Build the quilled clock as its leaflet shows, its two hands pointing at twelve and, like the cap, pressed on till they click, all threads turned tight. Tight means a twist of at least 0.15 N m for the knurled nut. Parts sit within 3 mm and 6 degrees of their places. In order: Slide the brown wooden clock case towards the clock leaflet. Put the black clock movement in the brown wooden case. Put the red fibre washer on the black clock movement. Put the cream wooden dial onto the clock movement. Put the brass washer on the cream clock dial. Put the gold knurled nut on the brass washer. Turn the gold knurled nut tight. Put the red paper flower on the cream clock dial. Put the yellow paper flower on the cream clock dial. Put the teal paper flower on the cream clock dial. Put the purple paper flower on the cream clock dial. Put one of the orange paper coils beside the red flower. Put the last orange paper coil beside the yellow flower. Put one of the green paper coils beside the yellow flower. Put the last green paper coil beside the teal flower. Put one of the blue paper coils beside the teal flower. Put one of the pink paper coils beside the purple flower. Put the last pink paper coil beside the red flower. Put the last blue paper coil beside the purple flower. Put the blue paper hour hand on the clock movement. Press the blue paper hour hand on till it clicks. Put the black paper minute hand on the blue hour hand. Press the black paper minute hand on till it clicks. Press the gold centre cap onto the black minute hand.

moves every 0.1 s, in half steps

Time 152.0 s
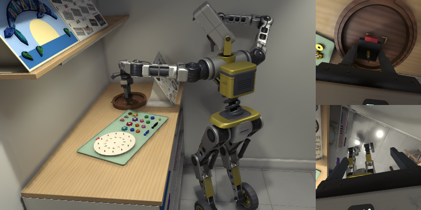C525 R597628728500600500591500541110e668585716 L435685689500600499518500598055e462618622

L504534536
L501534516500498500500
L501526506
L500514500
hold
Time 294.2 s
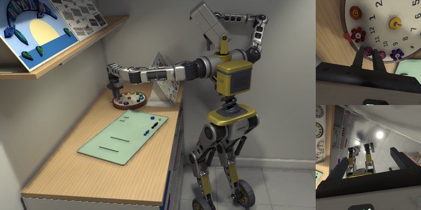C525 R592627735500600500590500543110e663584725 L415689685500600500577500437023e459629628

hold
hold
hold
L500502500
L500506500
L500510500
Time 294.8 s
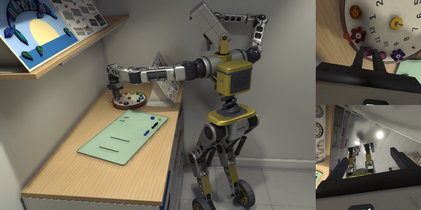C525 R592627735500600500590500543110e663584725 L415690684500600500577500437023e459629627

L500510500
L500510500
L500512500
L500508500
hold
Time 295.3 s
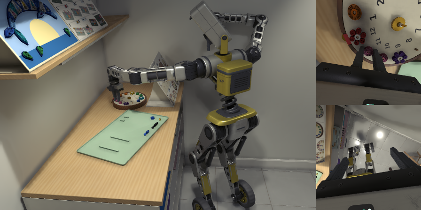C525 R592627735500600500590500543110e663584725 L415692685500600500577500437023e459630628

hold
L500502500500500500506
hold
hold
hold
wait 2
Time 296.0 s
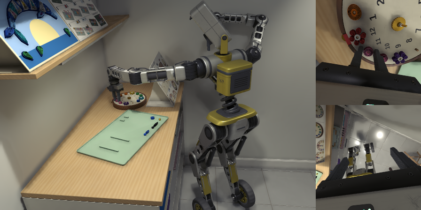C525 R592627735500600500590500543110e663584725 L415692685500600500577500437029e459630628

L500476500
L503452495
L521444479
L543448458
L564462437
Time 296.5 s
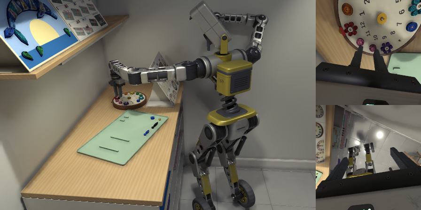C525 R592627735500600500590500543110e663584725 L421680678499600500577501437029e458626619

L578478424
L586492419
L585498417
L585500415
Re498500500 L585500417e545500405
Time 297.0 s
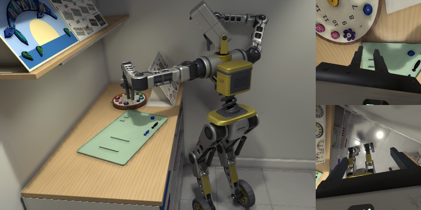C525 R592627735500600500590500543110e663584725 L444678656499600500577501437029e466624590

L587502417
L587502417
L585504417
L582510422e576498421
L573522431e574500435
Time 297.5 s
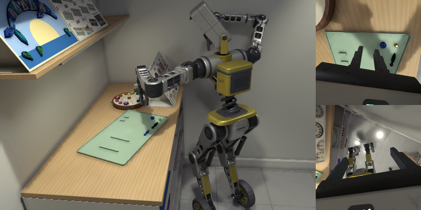C525 R592627735500600500590500543110e663584725 L467680634499600500577501437029e484624566

L561532443e568498448
L543542458e550496467
L527546474e528496484
L514540488e511498492
L505530495
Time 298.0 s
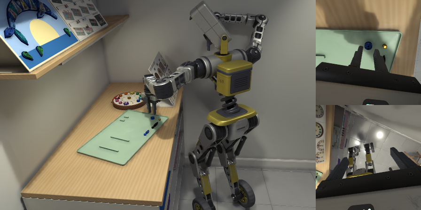C525 R592627735500600500590500543110e663584725 L476691626500600500577500437029e496623558

L502516498
hold
hold
hold
L498514500
L498528502
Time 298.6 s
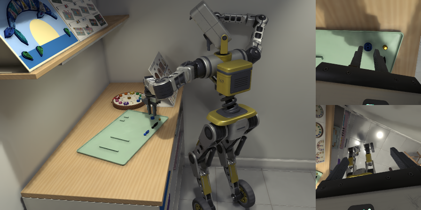C525 R592627735500600500590500543110e663584725 L476693626500600500577500437029e495623558

L500530502
L500522500
L500512500
hold
hold
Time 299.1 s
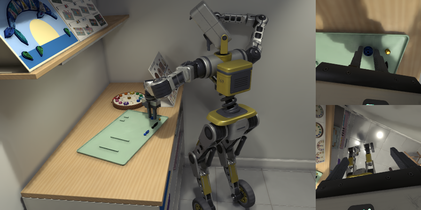C525 R592627735500600500590500543110e663584725 L476698626500600500577500437029e493623559

L500500500500500500492
hold
hold
hold
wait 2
L500476500
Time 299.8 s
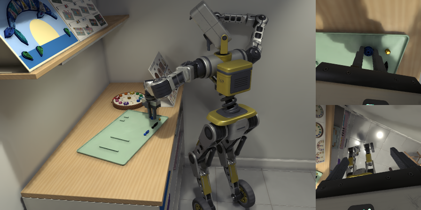C525 R592627735500600500590500543110e663584725 L476698626500600500577500437023e493623559

L496450501e513504494
L481434509e504508497
Re502500500 L463426521e478508513
L442438546e443506540
L427458571e416506564
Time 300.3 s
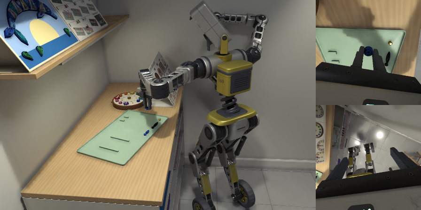C525 R592627735500600500590500543110e663584725 L468682631500600500577500437023e489624562

L423478585e408504581
L428492593
L435500598
L439504599
L450510594
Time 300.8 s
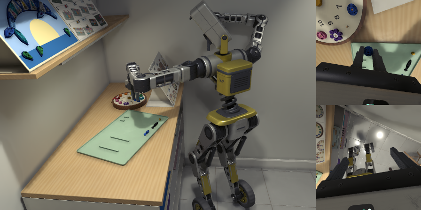C525 R592627735500600500590500543110e663584725 L449679656501600500577499437023e467624587

L461520582
L472530562
L484538543
L493536523
L499528508
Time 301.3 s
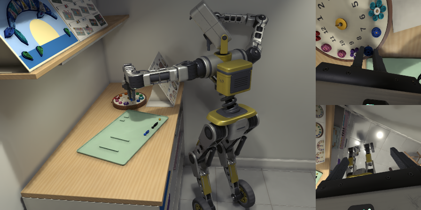C525 R592627735500600500590500543110e663584725 L443687672501600500577499437023e461626603

L500516500
hold
hold
L500500500
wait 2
L502504502
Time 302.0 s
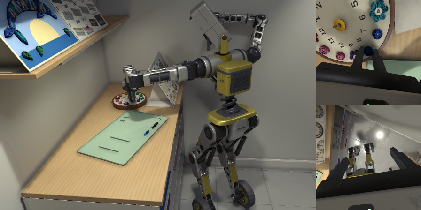C525 R592627735500600500590500543110e663584725 L443689672500600500577500437023e461626603

L502508502
L500510500
L500510500
L500512500
L500510500
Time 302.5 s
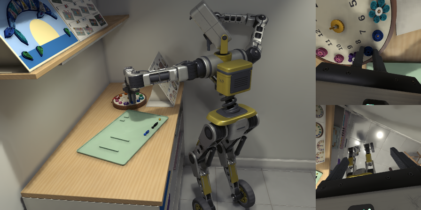C525 R592627735500600500590500543110e663584725 L443692672500600500577500437023e461626603

hold
L500502500
hold
hold
L500500500500500500506
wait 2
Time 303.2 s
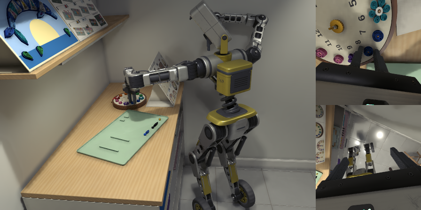C525 R592627735500600500590500543110e663584725 L443692672500600500577500437029e461626603

hold
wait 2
L500478500
L501456494500498500492
L506444469
L510446442500496500500
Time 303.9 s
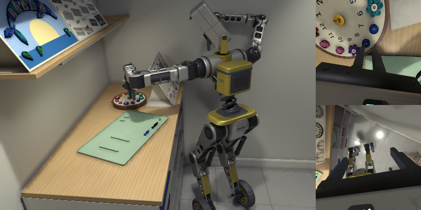C525 R592627735500600500590500543110e663584725 L444683667500600500578500438021e462625599

L514462413500494500500
L520480394500492500500e543498403
L521492386500492498500e557500401
L521498386500494498500e565502404
L523500386498494500500e576500411
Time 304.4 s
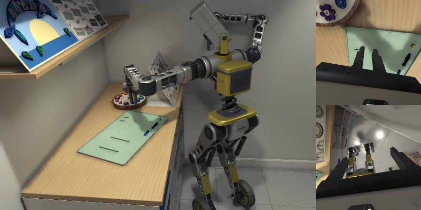C525 R592627735500600500590500543110e663584725 L449678638500600501582501443021e476624574

L523502386498494500500e583502416
L521504386500494498500e589500427
L519508390500494498500e590498437
L517520405498494500500e578502453
L513532421498494500500
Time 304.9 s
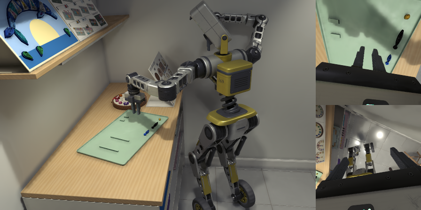C525 R592628735500600500590500543110e663584725 L455682609500600500585500448021e500625555

L508542444500496500500
L507546465500496500500
L503540481
L501528492
L500514498
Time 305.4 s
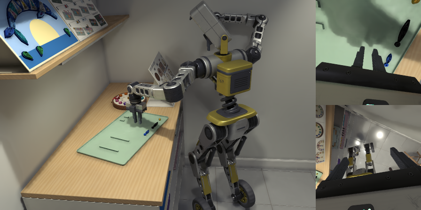C525 R592627735500600500590500543110e663585725 L456692602500600500586500450021e507625552

hold
hold
L500500500 B499500500
B490500501
B475500503
L502500498500498500500 B461500505
